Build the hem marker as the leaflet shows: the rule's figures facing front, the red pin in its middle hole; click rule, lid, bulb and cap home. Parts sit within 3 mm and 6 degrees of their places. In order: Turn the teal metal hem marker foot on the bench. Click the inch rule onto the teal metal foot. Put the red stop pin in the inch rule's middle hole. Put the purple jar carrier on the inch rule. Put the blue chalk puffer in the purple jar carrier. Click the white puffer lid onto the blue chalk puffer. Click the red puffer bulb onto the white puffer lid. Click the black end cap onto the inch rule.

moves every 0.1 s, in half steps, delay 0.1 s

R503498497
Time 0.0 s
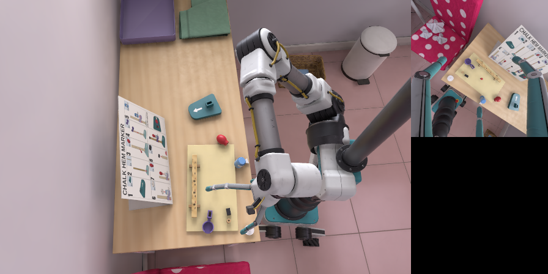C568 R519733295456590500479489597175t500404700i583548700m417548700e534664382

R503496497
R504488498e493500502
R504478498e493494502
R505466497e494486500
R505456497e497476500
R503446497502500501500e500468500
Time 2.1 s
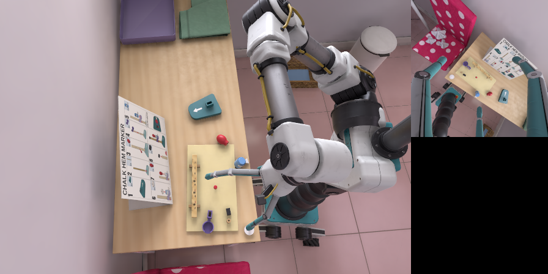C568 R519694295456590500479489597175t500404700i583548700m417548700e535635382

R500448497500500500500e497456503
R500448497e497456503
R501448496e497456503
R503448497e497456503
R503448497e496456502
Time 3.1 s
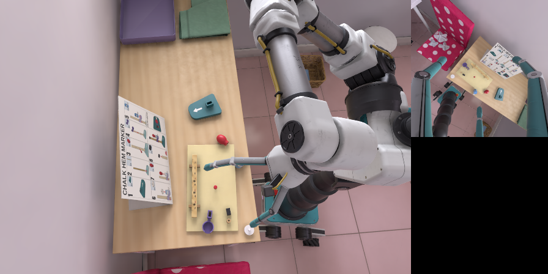C568 R519673295456590500479489597175t500404700i583548700m417548700e534616382

R503454497e490458502
R503462497e490466502
R503474497e490480502
hold
R503494497
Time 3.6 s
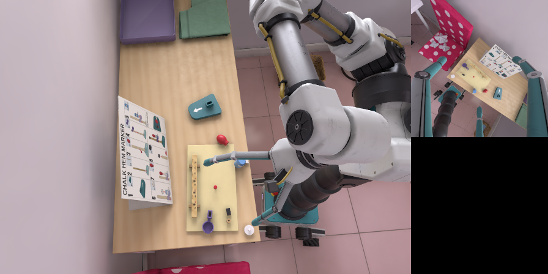C568 R519665295456590500479489597175t500404700i583548700m417548700e532608381

hold
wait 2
R504498495498500499500
R504500495498500496500
R505504494495500493500
R507506492492500491500
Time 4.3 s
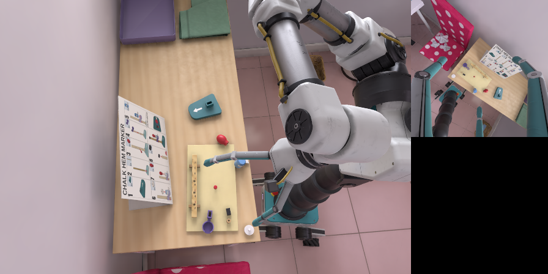C568 R519665295457590500479490597175t500404700i583548700m417548700e532608381

R509510492491498486500
R511512491488498484500
R512514489486498480500
R515514486483498477500
R516514485480500474500
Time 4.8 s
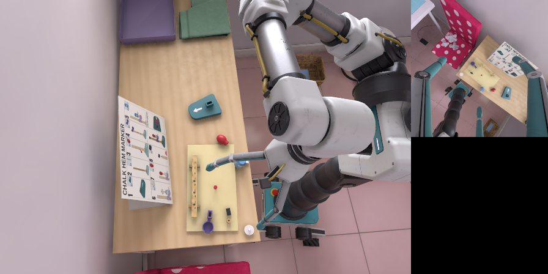C568 R521668293467594492477501597175t500404700i583548700m417548700e529613385

R519514485477500472500
R519514485477500469500
R519512485474500466500
R517510483471502464500
R516508485468504461500
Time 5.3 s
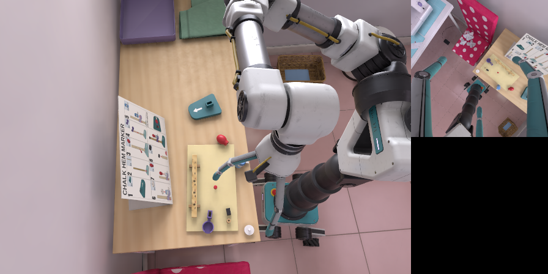C568 R526671290488596476479522595175t500404700i583548700m417548700e524624391

R513504485465506458500
R512500486465506456500
R508494488462508453500
R502490491460510452500
R494488495459514450500
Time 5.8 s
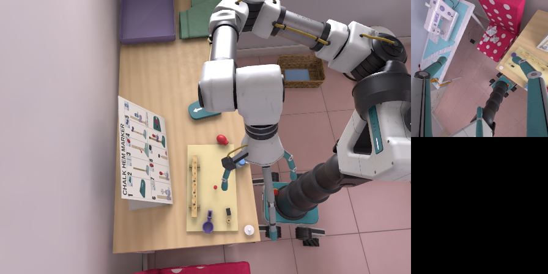C568 R530671286515586452495549587175t500404700i583548700m417548700e520643400

R486486501457516449500
R476482506458520447500e518618561
R465482512457522446500e527616563
R453482520458526445500
R442488529457528443500
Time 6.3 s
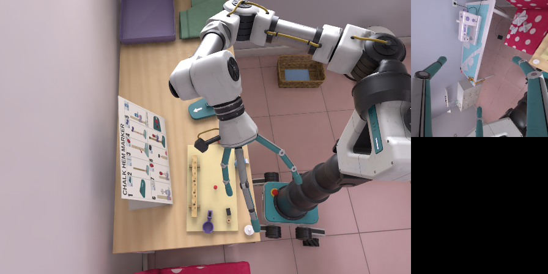C568 R527666285535558426528569567175t500404700i583548700m417548700e522666412

R429492539457532443500
R418502548458536442500
R407512560459538440500e575614563
R400526572462542440500
R392540583463544439500
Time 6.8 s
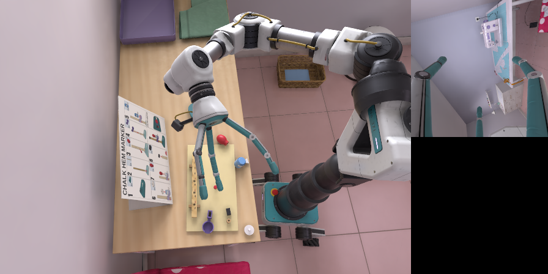C568 R510663294530518406569564534175t500404700i583548700m417548700e533691424

R389556596466548438500
R386574608469550438500
R389592621473552439500e616574559
R394612630476554439500e620560557
R403628641479554439500e624548556
